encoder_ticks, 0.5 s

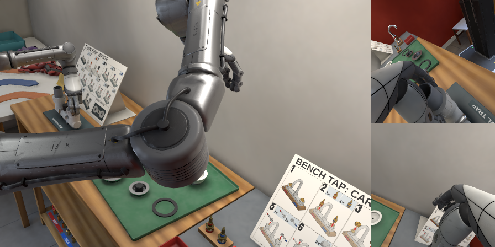R joints 88 54 -47 89 -111 95 -131, 668 -140 489, 0 0 -100, 100 0 0, 104, tips 9 -10 133, 25 112 135, 7 113 135, -11 113 131. L joints 5 71 -1 86 108 -94 -91, 439 590 111, -1 0 -100, 0 100 0, 55, tips 13 -15 134, 27 -87 135, 6 -86 136, -11 -47 60. Torso joints 846. Base. Camera 239 -785 843, 42 75 -51, 88 -46 5
3053,2662,1509,3063,783,3128,557,104,9,-10,133,25,112,135,7,113,135,-11,113,131,2105,2858,2037,3022,3274,983,1018,55,13,-15,134,27,-87,135,6,-86,136,-11,-47,60,846,0,0,2048

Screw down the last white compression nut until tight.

3053,2662,1509,3061,783,3127,555,104,9,-10,133,25,112,135,7,113,135,-11,113,131,1808,2878,2178,3265,3084,1449,1695,61,12,-11,134,26,-90,135,6,-89,135,-11,-44,70,845,0,0,2048
